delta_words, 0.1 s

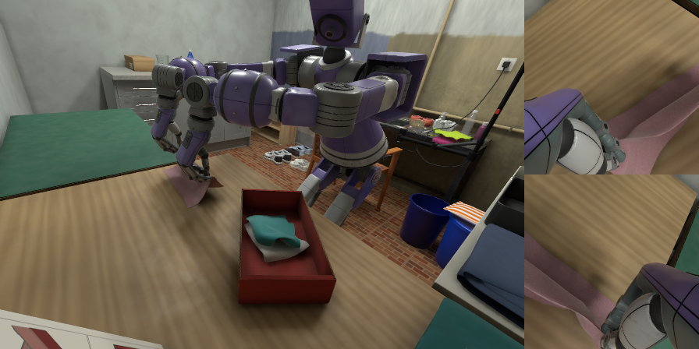R -249 319 746, 40 87 29, -67 49 -56, 0, tips 12 37 125, 18 50 125, 5 49 125, -12 47 122. L -133 319 595, 39 87 31, 72 -49 49, 0, tips 12 -44 122, 22 -45 124, 4 -55 128, -13 -47 122. Base. Camera 406, 4 46 89, 100 -8 0

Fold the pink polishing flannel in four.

R right 4 down 10 away 2 tipaway 0t505521493i501487495m500497499 L right 3 down 9 away 3 tipaway 0t506488495i498506497m500509495r500500500 B500500500
